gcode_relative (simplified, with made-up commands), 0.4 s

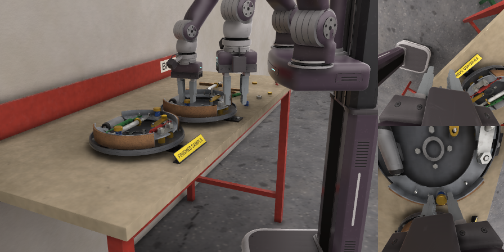R 437 93 939, 0 0 -100, -96 29 0, 28. L 292 384 1014, 1 0 -100, 99 13 1, 32. Base. Camera 345 1343 1269, 7 -94 -32, -100 -6 -2

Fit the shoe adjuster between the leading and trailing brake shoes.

T1 G91 G1 X-4.4 Y-34.0 Z23.9 A0.0 B0.0 C-0.2 S28.4
